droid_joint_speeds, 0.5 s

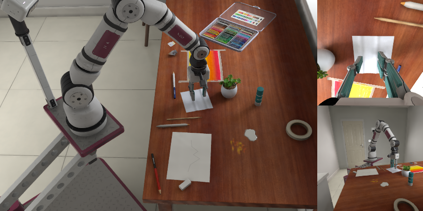R joints 23 32 -1 109 1 38 -86, 760 -198 42, 0 0 -100, -88 48 0, 40. Torso joints 338. Camera -1 -1014 1162, 38 57 -73, 78 -62 -7

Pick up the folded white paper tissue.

[-0.01, 0.05, 0.00, -0.01, 0.00, -0.04, 0.01, 0.67, 0.000]
